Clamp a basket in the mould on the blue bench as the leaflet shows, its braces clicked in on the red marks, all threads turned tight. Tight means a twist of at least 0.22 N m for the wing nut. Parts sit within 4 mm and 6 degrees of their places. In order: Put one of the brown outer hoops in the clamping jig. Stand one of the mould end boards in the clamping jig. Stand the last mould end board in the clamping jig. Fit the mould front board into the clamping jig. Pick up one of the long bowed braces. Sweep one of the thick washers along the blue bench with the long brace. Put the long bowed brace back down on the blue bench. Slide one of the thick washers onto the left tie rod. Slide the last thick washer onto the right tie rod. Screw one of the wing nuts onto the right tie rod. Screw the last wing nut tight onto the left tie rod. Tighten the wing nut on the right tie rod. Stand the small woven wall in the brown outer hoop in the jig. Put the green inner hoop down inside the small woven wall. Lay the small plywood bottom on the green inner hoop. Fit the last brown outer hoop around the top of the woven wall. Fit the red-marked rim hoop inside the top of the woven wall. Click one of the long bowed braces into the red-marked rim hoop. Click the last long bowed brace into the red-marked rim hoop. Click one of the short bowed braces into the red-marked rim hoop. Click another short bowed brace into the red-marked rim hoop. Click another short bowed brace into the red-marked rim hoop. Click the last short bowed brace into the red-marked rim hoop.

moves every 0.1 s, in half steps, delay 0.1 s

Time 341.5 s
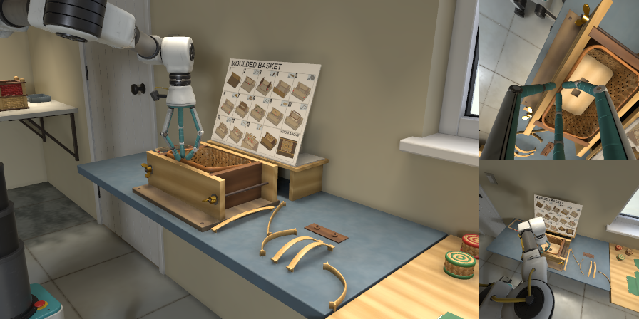C516 R459583540500600500575500566016t500485700i513506699m488506699e422487459

R490504507
R486504502i501502501
R485504498i502502501m499502501
R486504494m500502501
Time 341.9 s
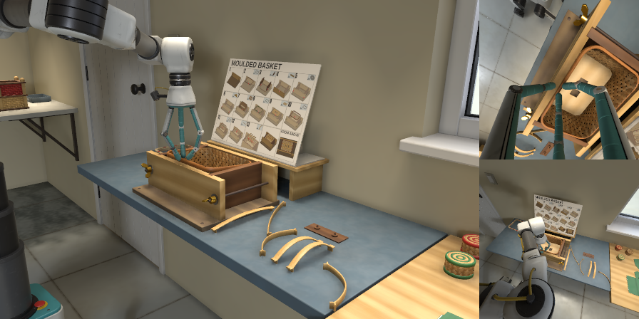C516 R459583541500600500575500566017t500485700i512508699m486507699e422488459

R488504489i503500501
R492504488
R498506489m501498500
R502506490i502498501m500496500
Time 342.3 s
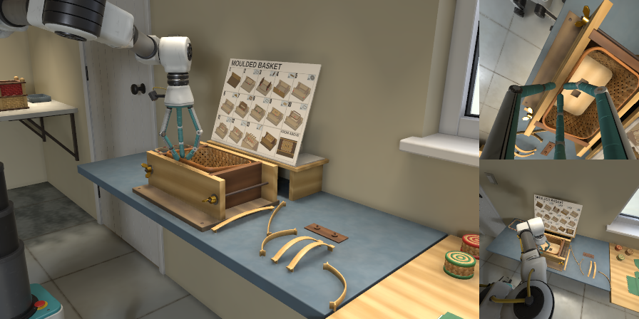C516 R458582540501600500575499566020t500485700i513510700m486511700e422487458

R506506495
R507506499i501498501m499497501
R505506503i500499501m499498501
R501506504i499500501m498499501
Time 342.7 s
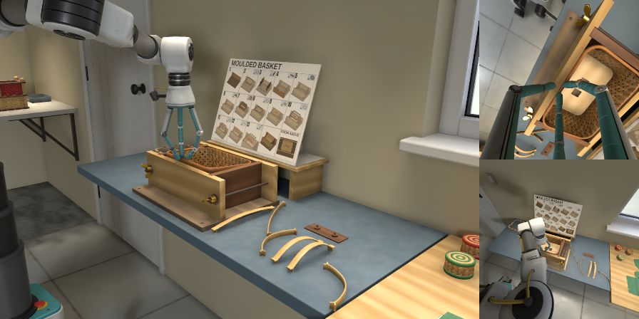C516 R459582540500600501575499566018t500485700i516507700m488507699e422487458

R494506503i498502501
R492502500i498503501m498502501
R492494500i498504501m498503501
R493490498
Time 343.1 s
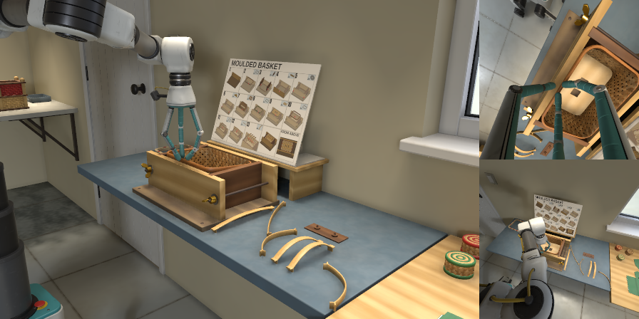C516 R459582540500600500575500566017t500485700i514506700m487506699e422487459

hold
hold
Ri500499499m501500499
hold
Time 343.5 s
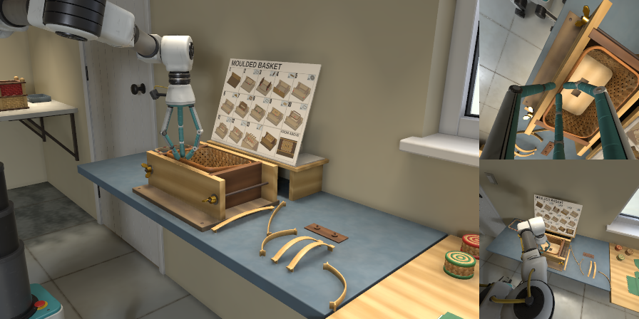C516 R458582540500600500575500566019t500485700i513509700m486508700e422487458

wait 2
R497500500
R497506500
R499512501
R503510500
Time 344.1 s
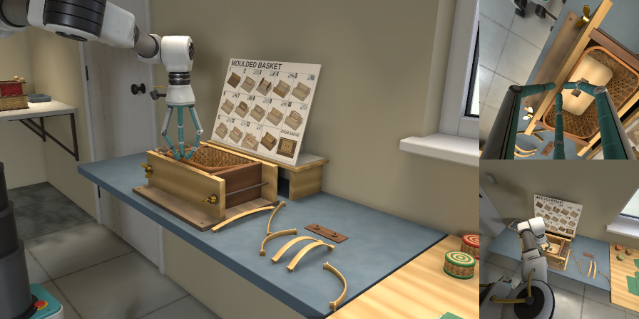C516 R458582540500600500575500566017t500485700i513508699m487508699e422487458

R507506502
R505506506
R500504508i500502501m499502501
R494504508
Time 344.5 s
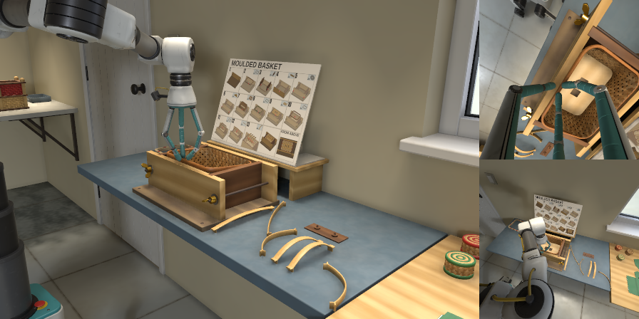C516 R459583541500600500575500566015t500485700i513505698m488506698e422488459

R486504505i501504502m499503502
R482504500i502504502m499503502
R482504495i503503502m500503502
R485506489i504501502
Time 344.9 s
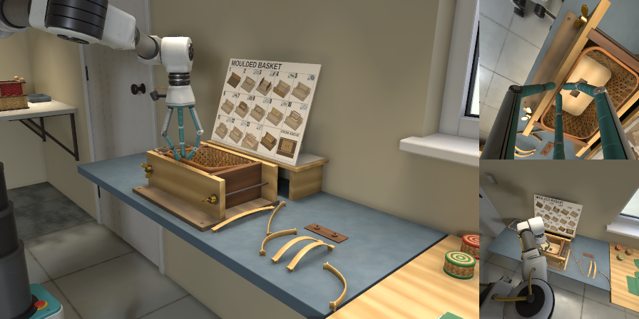C516 R458583541501600500575500566017t500485700i511508699m485508699e422488459

R490506485i504500501
R495508486
R501508486i503497501m501496500
R506508489i502496500
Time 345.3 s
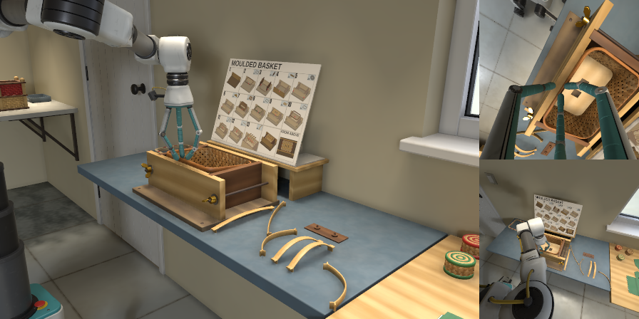C516 R458582540501600501575499566020t500485700i514511700m488512700e422486458

R509508495m499496500
R510508502i500497500m498497500
R507508507i499499501m496498501
R497508505
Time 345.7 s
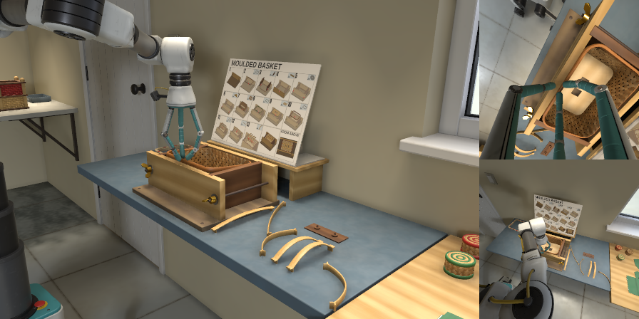C516 R459583540500600501575500566016t500485700i515506699m490506699e422487458

R489506502m495502502
R487498498i499504502
R490490498m497503502
R493490498i501503501m497502501
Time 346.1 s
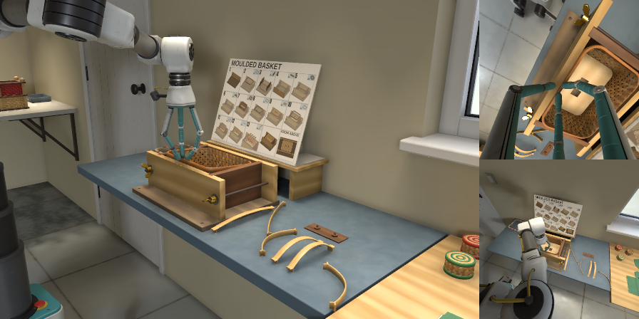C516 R458582540500600500575500566017t500485700i512507700m487507700e422487459

hold
Ri500500499m501500499
Rm502500499
hold
hold
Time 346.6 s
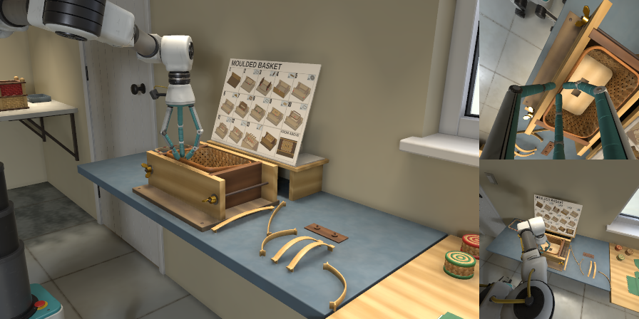C516 R458582540500600500575500566018t500485700i513508700m486508700e422487458

R508498509493500507500t500497500i503501500m498501500
R516502515486500515500
R515510516486500515500
R508516509
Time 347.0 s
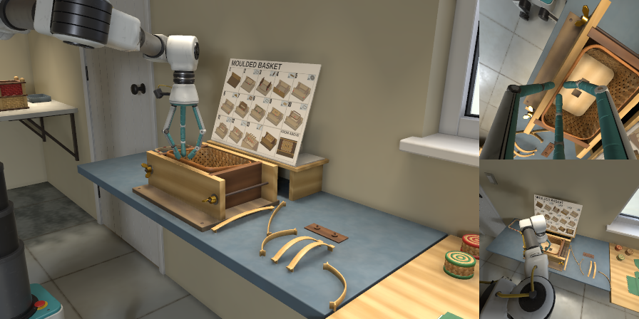C516 R459582541497600497575505566022t500483700i515509700m484509700e424491461

R499514501
R496510498
hold
hold
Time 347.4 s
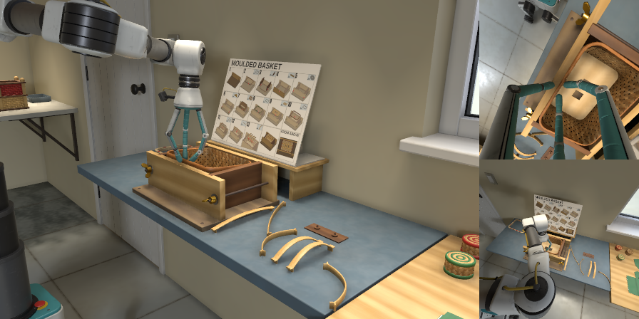C516 R460585542493599493574510566023t500482700i516509700m484509700e426495465

hold
hold
Rt500503500i497499500m503499500
R497498500t500506500i495497500m505497500
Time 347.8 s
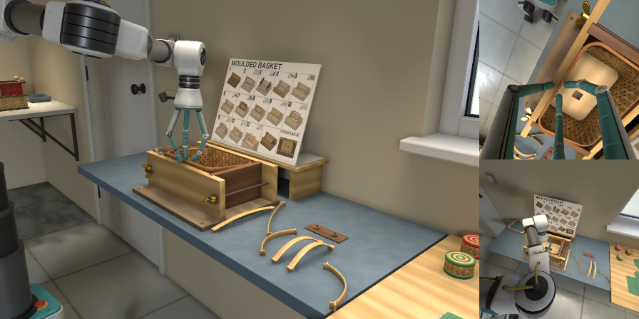C516 R460585542493599493574510566023t500482700i516509700m484509700e426495465

hold
Rt500506500i495497500m505497500
Rt500506500i495497500m505497500
Rt500506500i495497500m505497500
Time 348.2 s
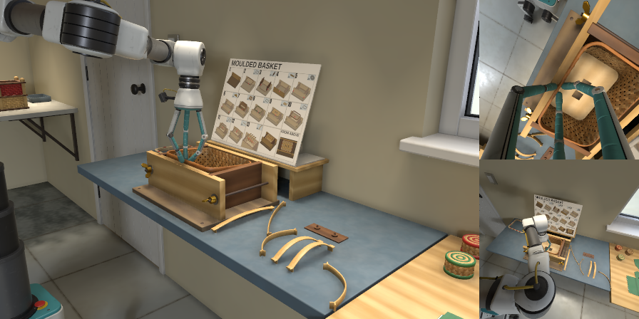C516 R460585542493600493574510566010t500489700i510506700m490506700e426495465

Rt500500499i495497499m500500499
Ri494496499m499500499
Rt500506498i496496498m505496498
Rt500515495i487491493m515490494
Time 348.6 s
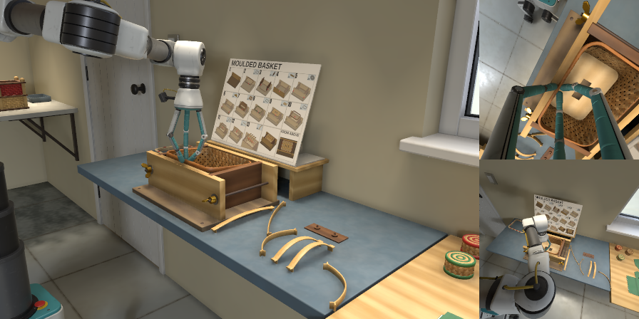C516 R460585542493600493574510566007t500489700i505505700m491506699e426495465

Rt500522492i479486488m524485489
Rt500524490i476483486m524484488
Rm522484488
Ri477483487
Ri478484488
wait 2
R496486501503500497500
